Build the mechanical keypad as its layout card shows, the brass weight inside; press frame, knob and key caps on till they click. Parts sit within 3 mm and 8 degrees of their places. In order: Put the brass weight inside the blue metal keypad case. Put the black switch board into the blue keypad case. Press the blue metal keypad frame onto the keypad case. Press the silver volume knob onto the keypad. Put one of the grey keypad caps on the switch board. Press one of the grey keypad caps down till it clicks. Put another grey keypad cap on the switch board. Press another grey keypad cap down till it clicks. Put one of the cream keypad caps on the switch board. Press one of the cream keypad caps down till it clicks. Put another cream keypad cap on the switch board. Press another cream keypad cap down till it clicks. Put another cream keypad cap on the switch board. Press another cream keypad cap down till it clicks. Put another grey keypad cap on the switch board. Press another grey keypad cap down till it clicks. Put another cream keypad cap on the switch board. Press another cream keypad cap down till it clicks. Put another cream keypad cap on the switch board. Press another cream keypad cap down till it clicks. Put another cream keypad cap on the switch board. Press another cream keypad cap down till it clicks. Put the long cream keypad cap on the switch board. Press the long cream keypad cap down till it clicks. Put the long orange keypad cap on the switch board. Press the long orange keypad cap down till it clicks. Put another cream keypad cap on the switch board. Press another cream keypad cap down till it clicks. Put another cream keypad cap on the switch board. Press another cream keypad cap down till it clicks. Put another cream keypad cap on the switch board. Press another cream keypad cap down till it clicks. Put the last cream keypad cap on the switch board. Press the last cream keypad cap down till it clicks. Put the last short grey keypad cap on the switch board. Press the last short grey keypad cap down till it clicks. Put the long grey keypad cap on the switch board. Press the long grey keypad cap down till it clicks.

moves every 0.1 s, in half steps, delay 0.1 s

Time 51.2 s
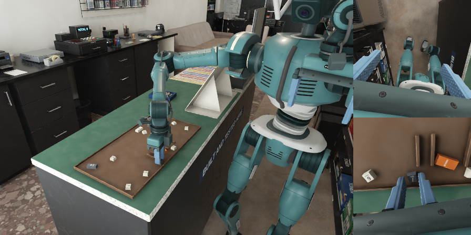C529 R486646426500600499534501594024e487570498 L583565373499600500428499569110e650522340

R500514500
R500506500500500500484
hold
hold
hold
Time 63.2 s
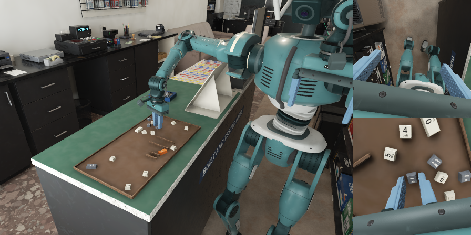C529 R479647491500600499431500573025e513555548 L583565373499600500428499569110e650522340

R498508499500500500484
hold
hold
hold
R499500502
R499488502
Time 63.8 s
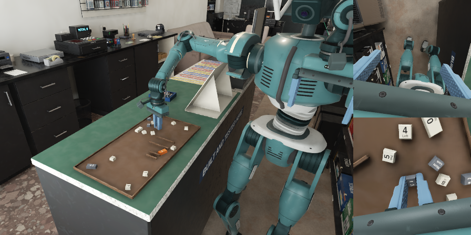C529 R479648491500600499431501573017e512555547 L583565373499600500428499569110e650522340

R498474506500496500500
R488462530500480500500
R477460562500460500500
R469468595501440498500
R468480616501426498500e551482532
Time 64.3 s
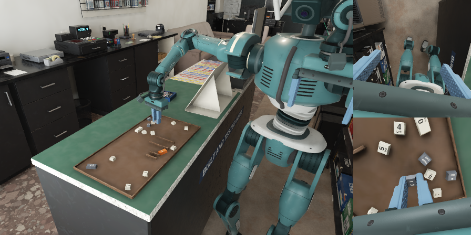C529 R476641497499600499421500562017e517553551 L583565373499600500428499569110e650522340

R471486627500418500500e553490530
R478490632500414500500
R488492633500412500500
R496492632500412500500
R507492633500414500500e549496518
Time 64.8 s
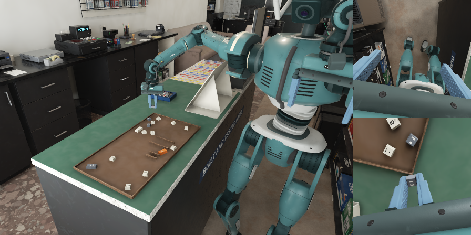C529 R469638530500600499400500495017e530549559 L583565373499600500428499569110e650522340

R515494632502414501500e547504518
R524496630500414500500e543510516
R532498626500414500500e540508513
R536502613500424500500e539512511
R536502594502436501500e533512509
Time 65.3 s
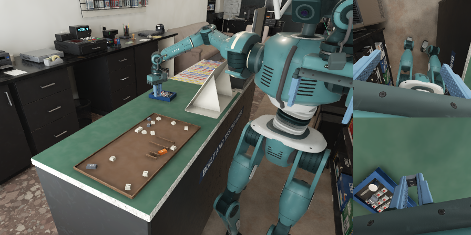C529 R475637568500600499437499422017e544550564 L583565373499600500428499569110e650522340

R525506565502454501500e517514506
R515510537503474499500
R506508515501488498500
hold
hold
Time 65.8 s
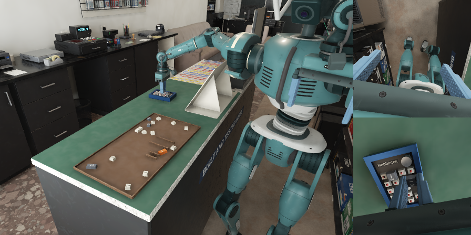C529 R479638580500600500462500408017e547552564 L583565373499600500428499569110e650522340

hold
R508506496
R513512492
R513518494
R505522497
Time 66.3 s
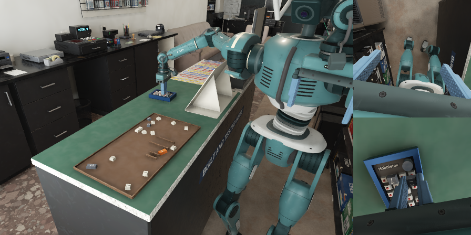C529 R481640579500600500462500408017e547552564 L583565373499600500428499569110e650522340

R500516500
R500508500499500502510
R500502500499500502505
hold
hold
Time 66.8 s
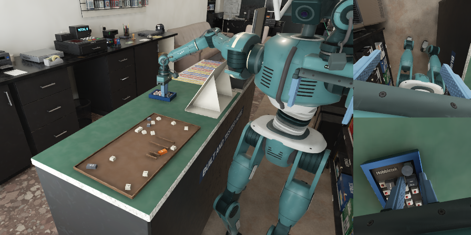C529 R482642579499600500462500408023e548553565 L583565373499600500428499569110e650522340

R498500499
R498490499
R498478499
R502482501
R502492501
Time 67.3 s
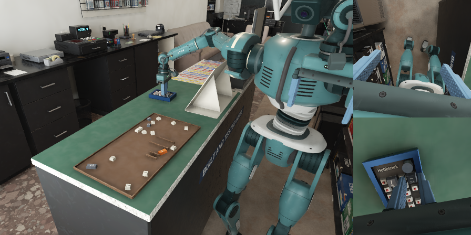C529 R481640579499600500462500408022e548552565 L583565373499600500428499569110e650522340

hold
hold
R500500500500500500485
hold
hold
hold
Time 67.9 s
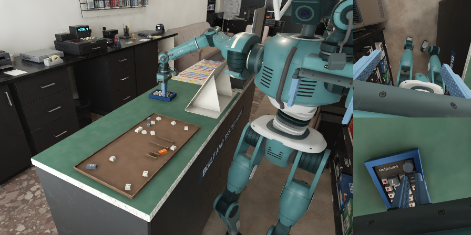C529 R481639579499600500462500408008e548552565 L583565373499600500428499569110e650522340

R500502500
R500508500
R500514500
R500518500
R500520500
